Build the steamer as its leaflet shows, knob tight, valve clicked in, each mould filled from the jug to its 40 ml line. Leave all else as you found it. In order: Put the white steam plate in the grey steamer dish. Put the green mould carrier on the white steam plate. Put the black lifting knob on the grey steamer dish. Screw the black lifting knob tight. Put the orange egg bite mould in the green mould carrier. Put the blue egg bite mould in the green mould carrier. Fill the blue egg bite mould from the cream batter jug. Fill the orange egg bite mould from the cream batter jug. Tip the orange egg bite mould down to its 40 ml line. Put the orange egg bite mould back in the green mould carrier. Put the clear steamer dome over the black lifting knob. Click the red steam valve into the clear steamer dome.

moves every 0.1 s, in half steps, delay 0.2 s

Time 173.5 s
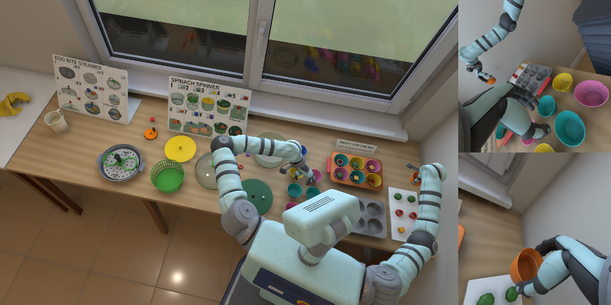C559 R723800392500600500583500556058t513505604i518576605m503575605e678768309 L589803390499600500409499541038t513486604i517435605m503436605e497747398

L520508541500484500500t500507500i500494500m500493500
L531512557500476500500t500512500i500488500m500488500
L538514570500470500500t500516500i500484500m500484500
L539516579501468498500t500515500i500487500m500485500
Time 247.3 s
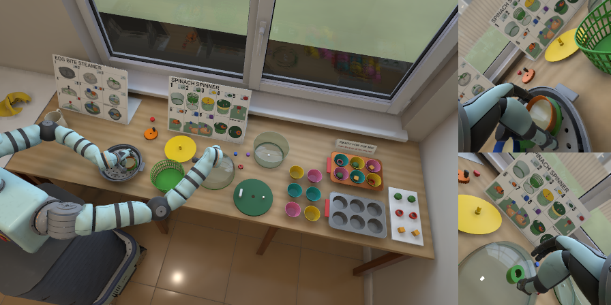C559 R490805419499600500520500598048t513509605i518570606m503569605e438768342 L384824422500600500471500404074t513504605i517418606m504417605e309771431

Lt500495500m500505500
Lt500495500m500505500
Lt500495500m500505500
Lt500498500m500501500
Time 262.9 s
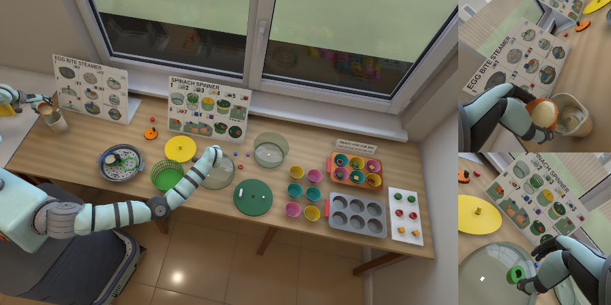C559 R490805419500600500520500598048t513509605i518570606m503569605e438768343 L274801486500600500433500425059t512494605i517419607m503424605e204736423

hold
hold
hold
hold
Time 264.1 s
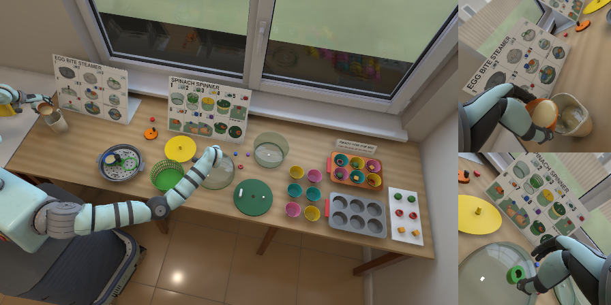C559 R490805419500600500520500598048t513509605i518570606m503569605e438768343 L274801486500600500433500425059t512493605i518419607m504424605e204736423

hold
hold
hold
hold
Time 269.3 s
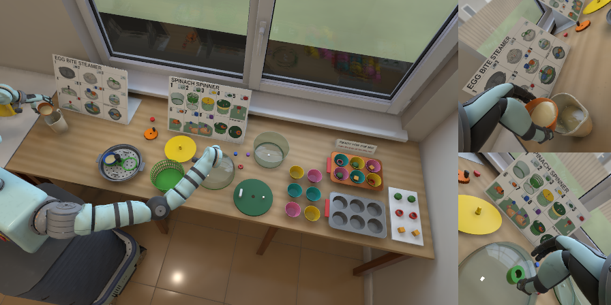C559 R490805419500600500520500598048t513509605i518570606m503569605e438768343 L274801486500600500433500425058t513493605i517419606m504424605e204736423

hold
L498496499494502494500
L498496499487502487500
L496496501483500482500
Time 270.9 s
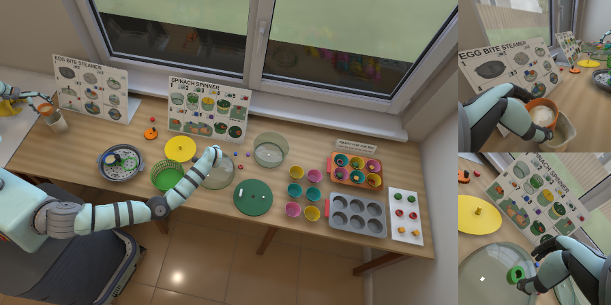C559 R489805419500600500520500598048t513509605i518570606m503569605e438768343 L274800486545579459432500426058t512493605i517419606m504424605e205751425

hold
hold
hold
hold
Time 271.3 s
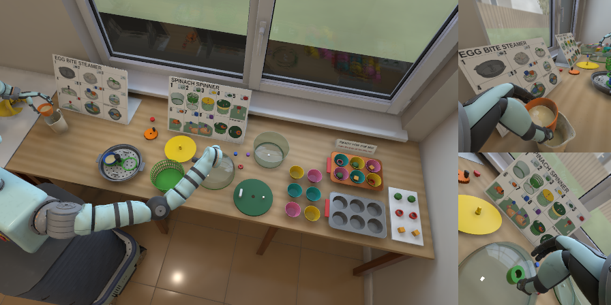C559 R490805419500600500520500598048t513509605i518570606m503569605e438768342 L274800486546578458432500426058t512493605i517419606m503424605e205751425

hold
hold
hold
L520496484e499518496
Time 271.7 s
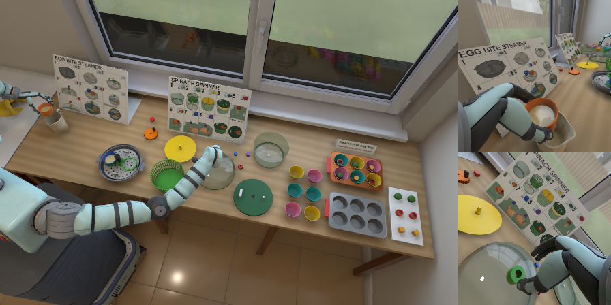C559 R490805419500600500520500598048t513509605i518570606m503569605e438768343 L274800486546578458432500426058t512493605i517419606m504424605e205751425

L542496470e499518496
L556496460e499504497
L562496453500498500500
L565500452
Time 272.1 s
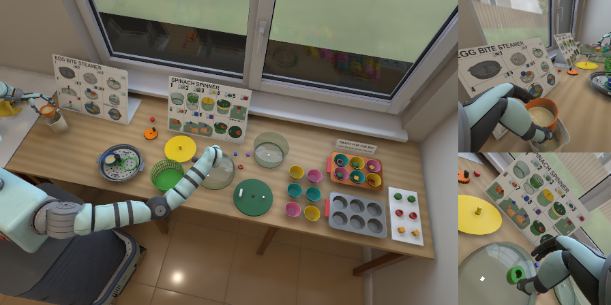C559 R489805419500600500520500598048t513509605i518570606m503569605e438768343 L280800482546579458433500426058t512493605i517419606m503424605e204753424

L564506454
L563516456
L561526457
L556536460
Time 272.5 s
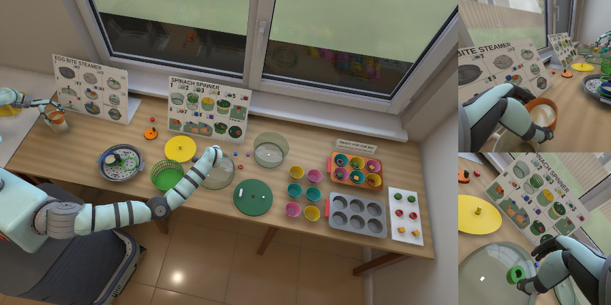C559 R490805419500600500520500598048t513509605i518570606m503569605e438768343 L293801474546579459433500426058t512493605i517419606m504424605e205752425

L551544462
L548548463
L546548465
L536546474
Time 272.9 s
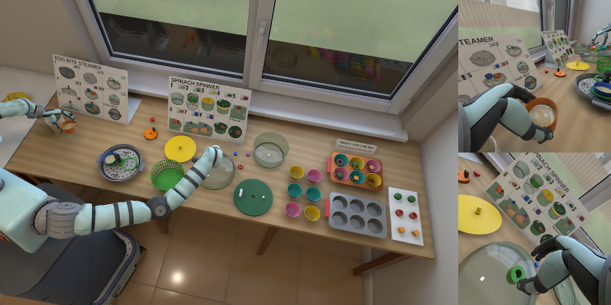C559 R490805419500600500520500598048t513509605i518570606m503569605e438768343 L307811464546579458433500426058t512493605i517419606m503424605e210760429

L523544482
L510540491
L501534496
L498520499
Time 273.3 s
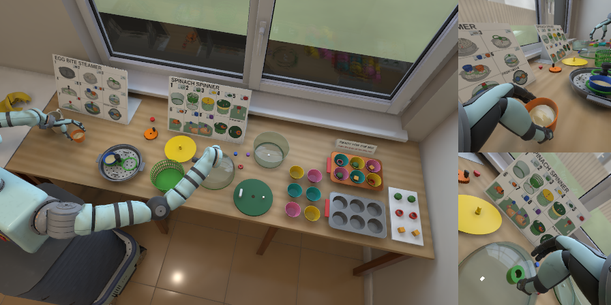C559 R490805419500600500520500598048t513509605i518570606m503569605e438768342 L314821459546578458433500426058t512493605i517419606m503424605e214766430

hold
hold
L499496497502500501500
hold
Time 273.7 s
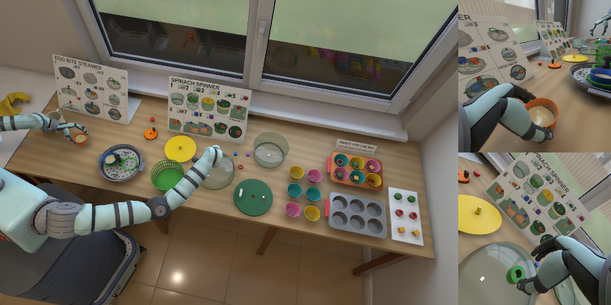C559 R490805419500600500520500598048t513509605i518570606m503569605e438768342 L314826459546578458433500426058t512493605i517419606m503425605e215770429

hold
hold
Li499503501m501506500
hold
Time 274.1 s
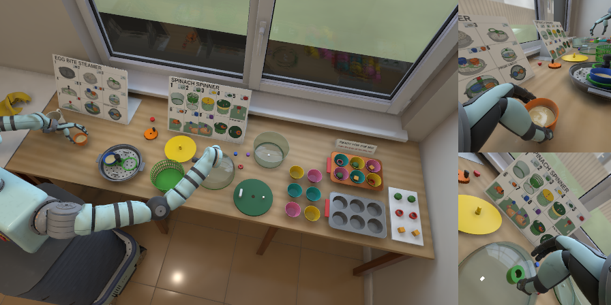C559 R490805419500600500520500598048t513509605i518570606m503569605e438768342 L314826459546579459433500426058t512493605i517419606m503425605e215770429

L498502499498500499500
L498508499497500497500
L498512499496500494500
L498514499496500494500
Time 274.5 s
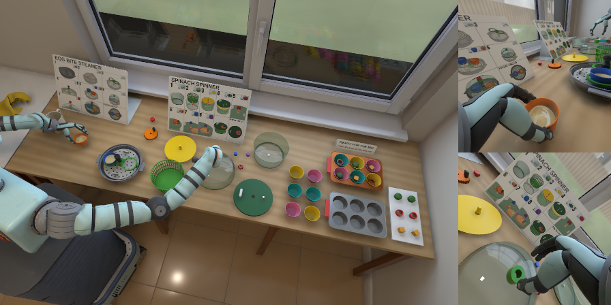C559 R490805419499600500520500598048t513509605i518570606m503569605e438768342 L314826459546579458433500426058t512493605i517419607m504425606e215770429

L498512499495500496500
L499504497499500497500
hold
hold
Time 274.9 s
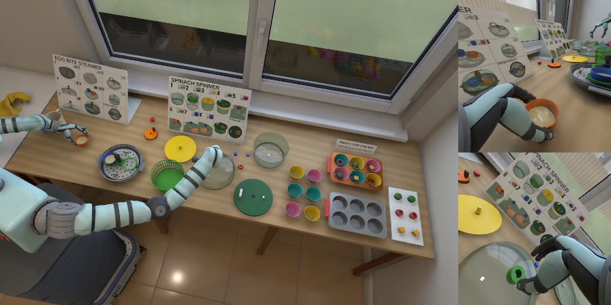C559 R490805419499600500520500598048t513509605i518570606m503569605e438768342 L314830459549575455433499426058t512493605i517419607m504425606e216774428

hold
hold
hold
hold
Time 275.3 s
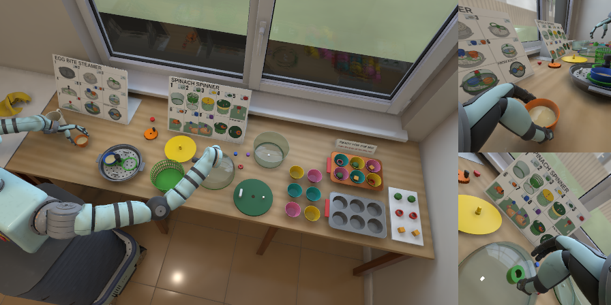C559 R490805419500600500520500598048t513509605i518570606m503569605e438768343 L314830459549575456433500426058t513493605i517419607m504425606e216774428

Lt500495500i500501500m500503500
Lt500499500i500501500m500501500
Lt500501500i500499500m500499500
Lt500501500i500498500m500498500
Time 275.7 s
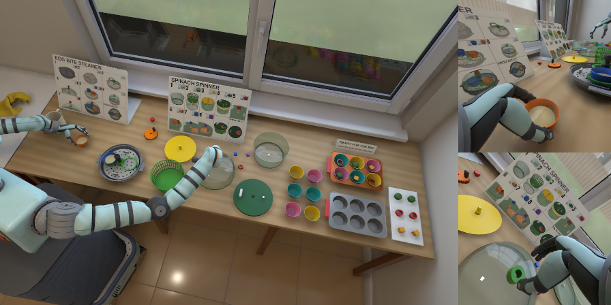C559 R490805419499600500520500598048t513509605i518570606m503569605e438768343 L314830459549575456433500426058t512493605i517419607m504425606e216774428

Lt500502500m500498500
Lt500503500m500497500
Lt500511500i500497500m500491500
Li501495499
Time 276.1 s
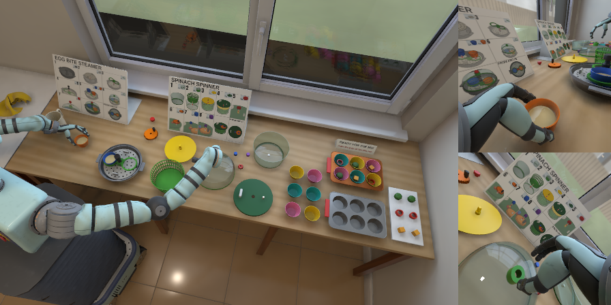C559 R490805419499600500520500598048t513509605i518570606m503569605e438768343 L314830459549575456433500426062t512496605i517418606m504424606e216774428

Li501495498
Li501496499
Li500497499
Lt500501500
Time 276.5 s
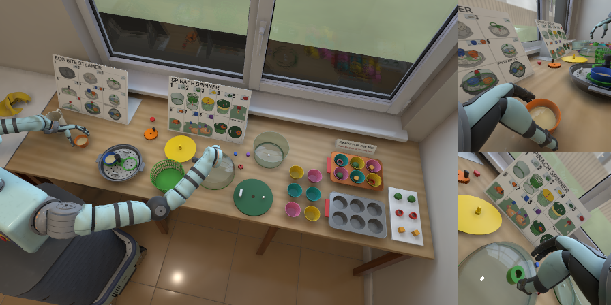C559 R490805419499600500520500598048t513509605i518570606m503569605e438768343 L314830459549575456433500426078t512506605i517414605m504415606e216774428

Li500501501
Li500501501
Li500502500
L501496498501498503500
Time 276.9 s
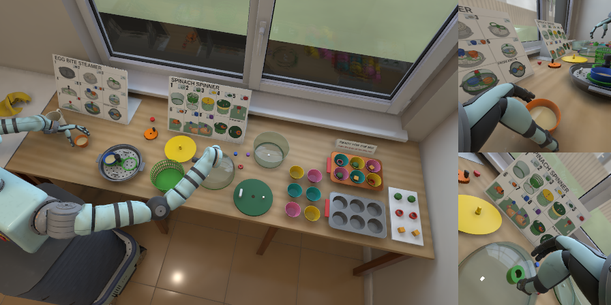C559 R490805419500600500520500598048t513509605i518570606m503569605e438768342 L314830459549575456433500426080t512507604i518413605m504415606e216774428

L501496498506498508500
L501496496510496514500
L503496492514494520500
L503496491517494525500
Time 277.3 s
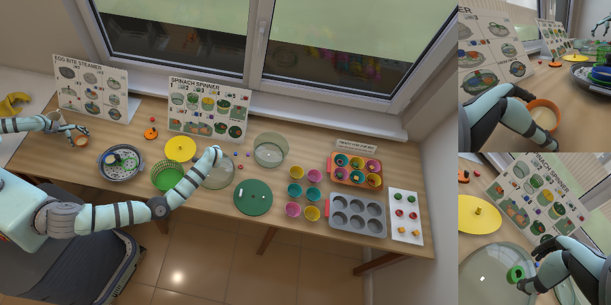C559 R490805419500600500520500598048t513509605i518570606m503569605e438768342 L314830459547577458434500425077t512507604i517418606m504415606e216772429

L504496493519494525500
L504496495521492526500
L504496495521492526500
L504496495519492525500
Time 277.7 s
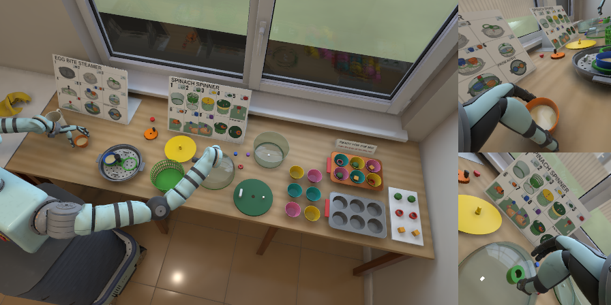C559 R490805419500600500520500598048t513509605i518570606m503569605e438768342 L315830458535589470437498422077t512507604i517418606m504415606e217771430

L506496494519492525500
L504498493519492525500
L504498493519492525500
L504496495518494523500
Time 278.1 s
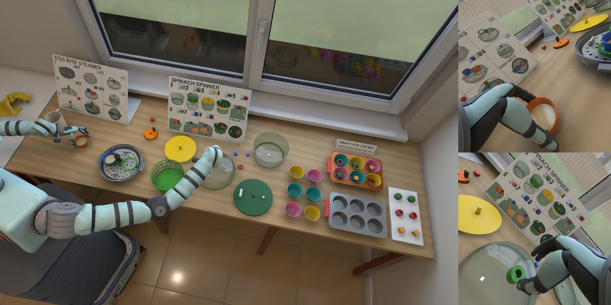C559 R490805419500600500520500598048t513509605i518570606m503569605e438768343 L316830458518597485443498418077t512507604i517418606m504415606e222776431

L502496494513496517500
L501498496508498509500
hold
L498498499501500503500
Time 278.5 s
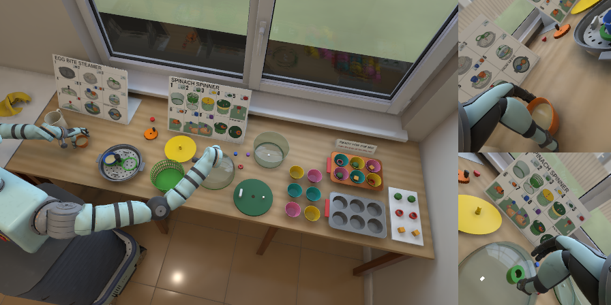C559 R490805419499600500520500598048t513509605i518570606m503569605e438768343 L316830457502600498447500415077t512507604i517418606m504415606e228780433

hold
hold
Lt500496500i500499499m499503500
Lt500495500i500499499m499504500
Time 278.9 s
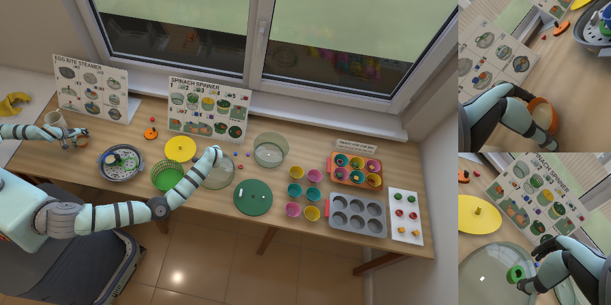C559 R490805419499600500520500598048t513509605i518570606m503569605e438768342 L316830457500600500447500415077t512507604i517418606m504415606e229780433

Lt500495500
Lt500496500m500504500
Lt500496500m500504500
Lt500496500m500504500
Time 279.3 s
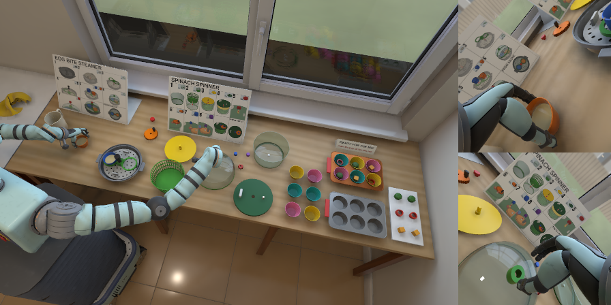C559 R490805419499600500520500598048t513509605i518570606m503569605e438768342 L316830457500600500447500415069t512501605i517421607m503418606e229780433

Lt500501500i501492498m500504500
Lm500505500
Lm500505500
Li500498499m500505500
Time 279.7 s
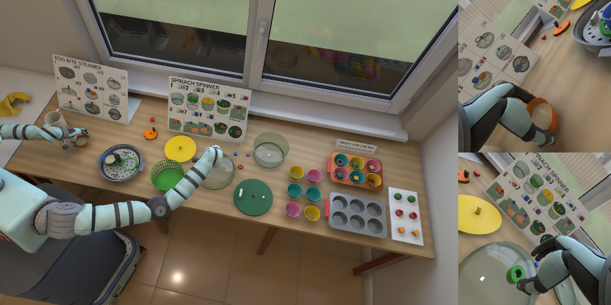C559 R490805419499600500520500598048t513509605i518570606m503569605e438768342 L316830457500600500447500415065t512499605i517419607m503423606e229780433

Lm500505500
Lm500500499
Lt500495500i500503501m500501499
Lt500490501i500506502m500502500
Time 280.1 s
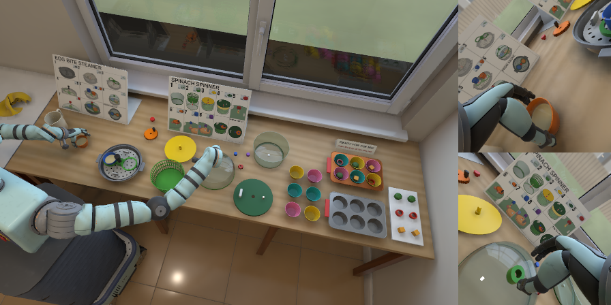C559 R490805419499600500520500598048t513509605i518570606m503569605e438768342 L316830457500600500447500415067t512501605i518414605m503428606e229780433

Lm500503500
Lt500492500i500505501m500506499
Lt500495500
hold
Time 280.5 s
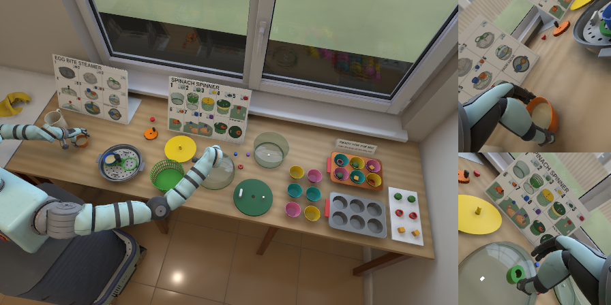C559 R490805419499600500520500598048t513509605i518570606m503569605e438768342 L316830457500600500447500415061t513497605i518419607m503426606e229780433

Lt499494500i500501500m501507499
hold
hold
hold
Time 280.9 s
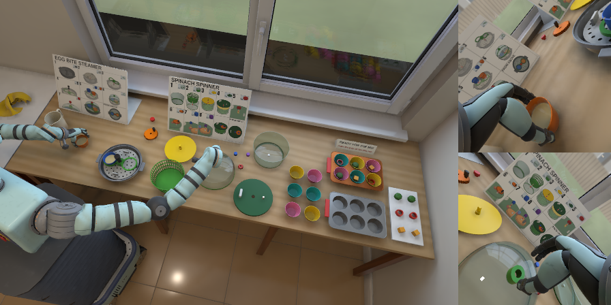C559 R490805419499600500520500598048t513509605i518570606m503569605e438768342 L316830457500600500447500415060t513497605i518421607m503427605e229780433

hold
hold
hold
hold
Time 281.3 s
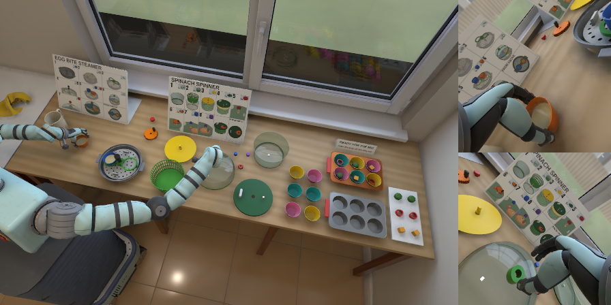C559 R490805419499600500520500598048t513509605i518570606m503569605e438768342 L316830457500600500447500415059t513497605i518422607m504427605e229780433

hold
hold
hold
hold
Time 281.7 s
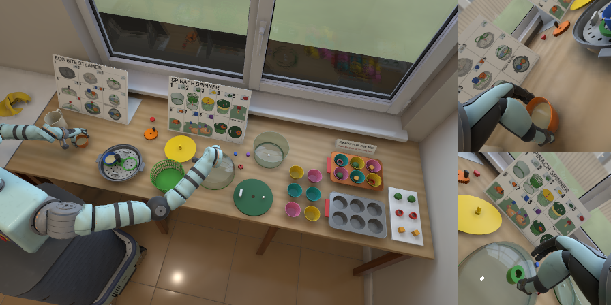C559 R490805419499600500520500598048t513509605i518570606m503569605e438768342 L316830457500600500447500415059t512497605i518422607m504427605e229780433

hold
hold
hold
hold
